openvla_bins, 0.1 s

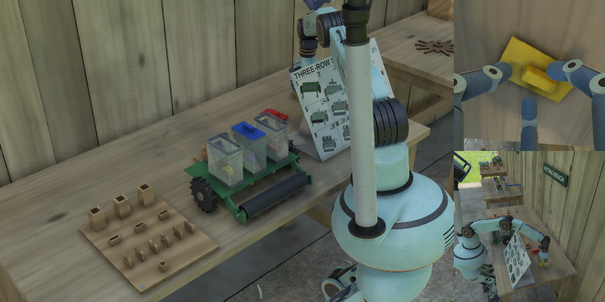R 299 -228 2205, 3 84 55, -30 -52 80, 40, tips 0 -28 146, 24 14 147, -24 14 147. Base. Camera 1054, -4 -84 -55

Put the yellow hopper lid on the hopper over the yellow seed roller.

128 129 129 128 128 128 71 128 128 128 128 128 128 128 128 128 128 128 128
